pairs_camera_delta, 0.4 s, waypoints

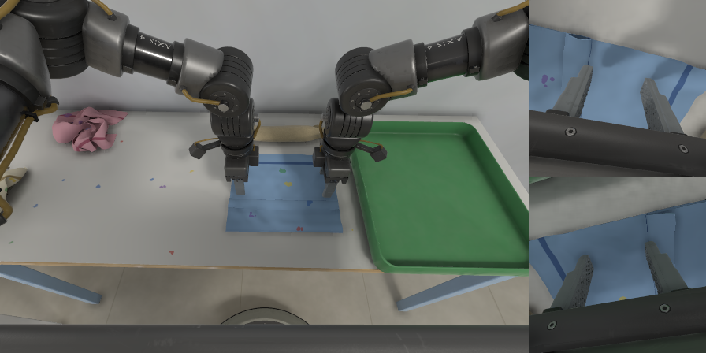R 153 13 642, 0 58 81, -2 81 -58, 59. L -58 9 643, 0 57 82, 2 -82 57, 55. Base. Head 0 55. Camera 567, 0 -57 -82

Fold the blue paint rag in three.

R: position x=+0 y=+4 z=+14 rotation rx=+0.3 ry=+0.0 rz=+0.0 grip=-9 | L: position x=+0 y=+3 z=+14 rotation rx=-0.1 ry=+0.1 rz=+0.0 grip=-7 | base forward=+0 left=+0 turn_left=+0.0
